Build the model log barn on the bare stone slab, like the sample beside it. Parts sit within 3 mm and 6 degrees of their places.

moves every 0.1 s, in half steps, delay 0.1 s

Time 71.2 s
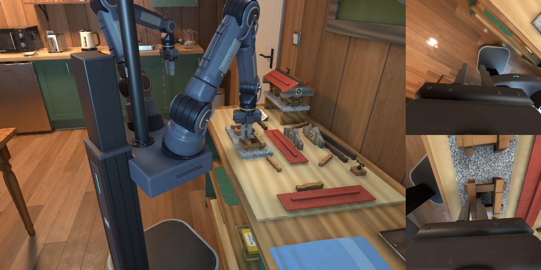C526 R544634514500600500599500516015e529508479 L456583599500600500563500422029e402499548

hold
hold
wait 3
R498500496
hold
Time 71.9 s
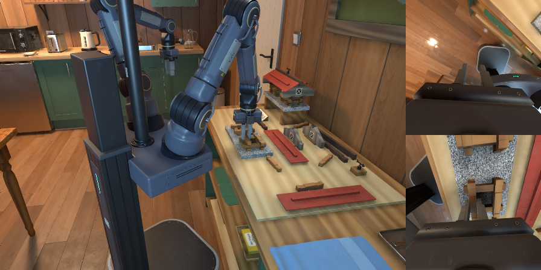C526 R544635514500600500599500516015e529508479 L456583599500600500563500422029e402499548

hold
hold
R499506497
R498514496
R497514498
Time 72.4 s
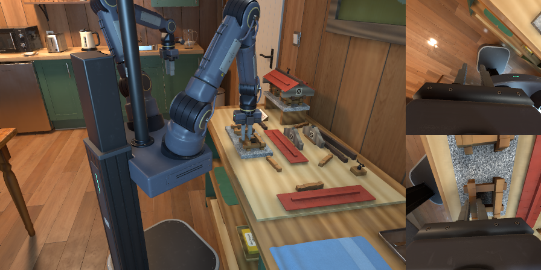C526 R544636514500600500599500516015e529508480 L456583599500600500563500422029e402499548

R498510499
hold
hold
hold
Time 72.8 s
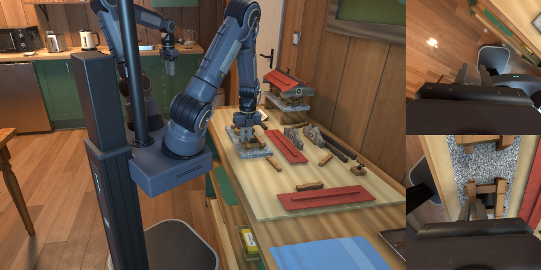C526 R544637514500600500599500516015e530509481 L456583599500600500563500422029e402498548

R499500497500498500514
hold
hold
hold
hold
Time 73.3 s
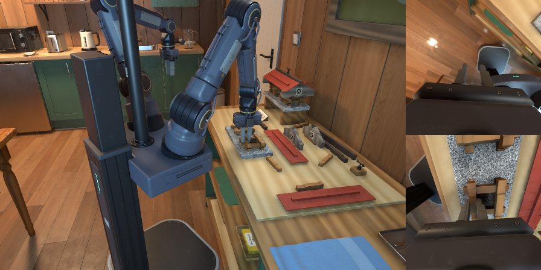C526 R544637514500600500599500517019e530509481 L456583599500600500563500422029e402499548

hold
R499490497500500500503
R501472496
R512462482
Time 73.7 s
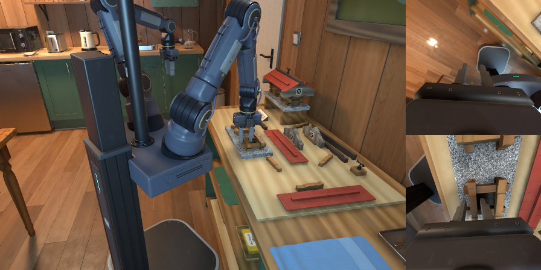C526 R544636514500600499599500517032e529508479 L456583599500600500563500422029e402499548

R532466456501496498500
R550476433500494500500
R558486421500492500500
R559496419500492500500
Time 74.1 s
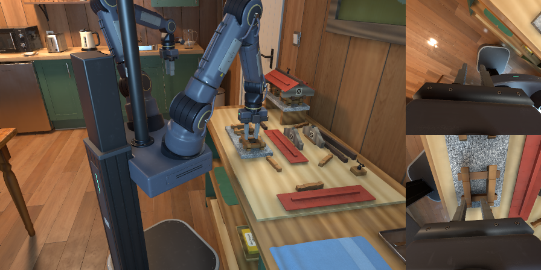C526 R552630504500600500598500520032e530506466 L456583599500600500563500422029e402499548

R561500416500492500500
R560506418500494500500
R555514426500494500500
R540522448
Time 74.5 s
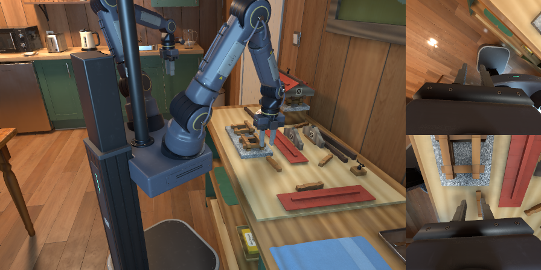C526 R565631487499600500597501525032e534507456 L456583599500600500563500422029e402499548

R519526472498496499500
R507522490
R499514497
R498506499
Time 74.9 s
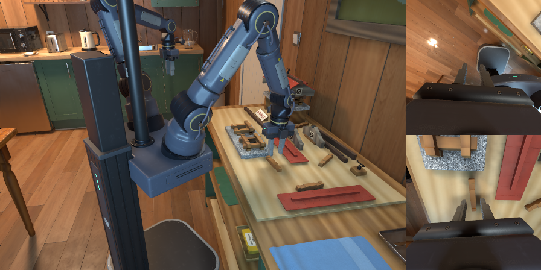C526 R569636482500600500596501527032e538510457 L456583599500600500563500422029e402499548

hold
hold
hold
R497510498
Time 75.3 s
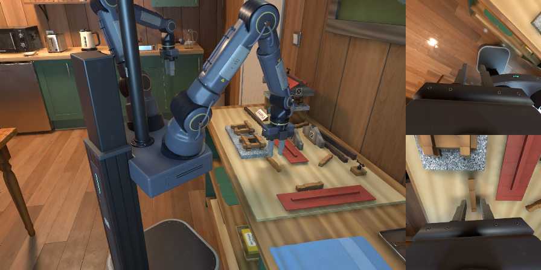C526 R569636482500600500596500527032e538510457 L456583599500600500563500422029e402499548

R495524497501502498500
R497536498
R498540499
R498534499
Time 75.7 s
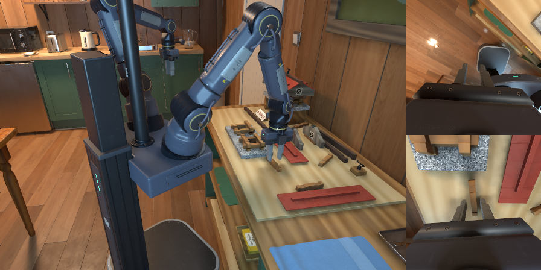C526 R568643481500600500596500526032e543514460 L456583599500600500563500422029e402499548

R497526498
R498514499
R498504499
hold
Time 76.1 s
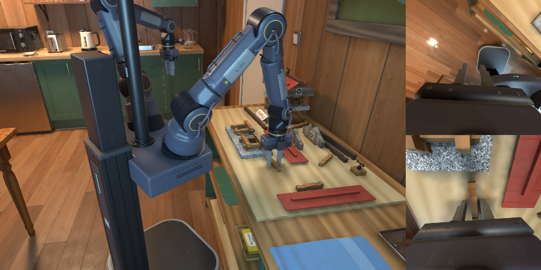C526 R568647481500600500596500526032e545516462 L456583599500600500563500422029e402499548

R498498499500500500468
hold
hold
hold
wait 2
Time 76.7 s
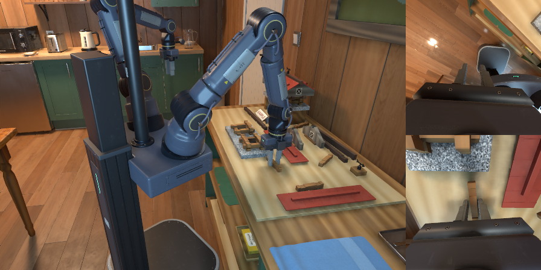C526 R568647481500600500596500526015e545516462 L456583599500600500563500422029e402499548

R498496499
R498480499
R498458499
R499440502
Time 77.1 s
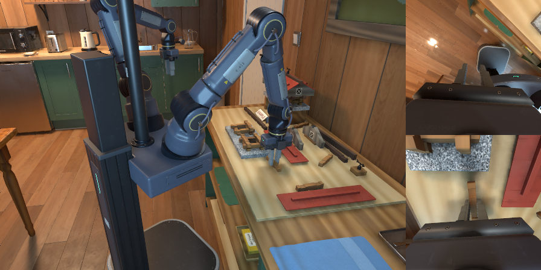C526 R568644481500600500596500526015e542513460 L456583599500600500563500422029e402499548

R496430507
R488430521
R481436538
R472454563500502500500
